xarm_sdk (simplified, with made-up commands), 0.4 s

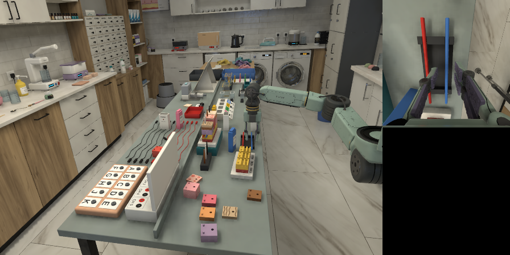R 778 -229 38, 0 0 -100, -86 -51 0, 36. Base. Camera 171 870 631, 63 -67 -39, -75 -66 -6
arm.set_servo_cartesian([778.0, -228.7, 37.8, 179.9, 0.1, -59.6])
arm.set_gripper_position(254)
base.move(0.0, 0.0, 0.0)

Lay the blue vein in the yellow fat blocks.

arm.set_servo_cartesian([777.6, -229.0, 30.7, 180.0, 0.1, -59.6])
arm.set_gripper_position(157)
base.move(0.0, -0.1, 0.0)
